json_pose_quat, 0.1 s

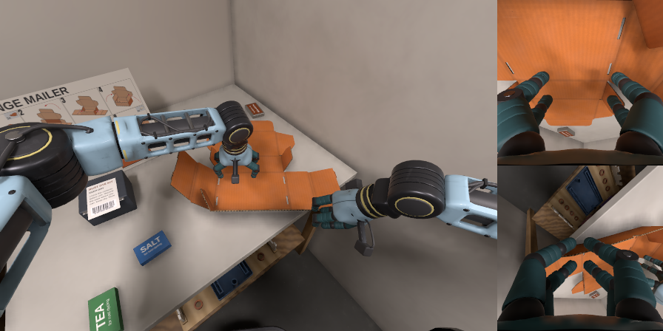R 363 -206 106, 31 33 -89, 9 92 37, 9, tips 19 -13 131, 19 12 131, -19 12 131, -19 -13 131. L 548 -16 89, 27 -2 -96, 8 100 0, 80, tips 19 48 131, 19 -48 131, -19 -49 131, -19 48 131. Base. Head -6 48. Camera 131 -9 569, 66 -7 -75, -10 -100 0
{"right": {"position": [0.363, -0.206, 0.106], "rotation": [0.145, 0.074, 0.970, 0.181], "gripper": 0.009, "thumb": [0.019, -0.013, 0.131], "index": [0.019, 0.012, 0.131], "middle": [-0.019, 0.012, 0.131], "ring": [-0.019, -0.013, 0.131]}, "left": {"position": [0.548, -0.016, 0.089], "rotation": [0.136, 0.041, 0.990, -0.003], "gripper": 0.080, "thumb": [0.019, 0.048, 0.131], "index": [0.019, -0.048, 0.131], "middle": [-0.019, -0.049, 0.131], "ring": [-0.019, 0.048, 0.131]}, "base": [0.000, 0.000, 0.000], "head": [-0.099, 0.839]}

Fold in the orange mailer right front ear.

{"right": {"gripper": 0.008, "middle": [-0.019, 0.013, 0.131], "ring": [-0.019, -0.012, 0.131]}, "left": {"position": [0.547, -0.020, 0.043], "rotation": [0.080, 0.041, 0.996, -0.004], "gripper": 0.081, "thumb": [0.019, 0.049, 0.131], "index": [0.019, -0.049, 0.131], "middle": [-0.019, -0.048, 0.131]}, "head": [-0.100, 0.838]}
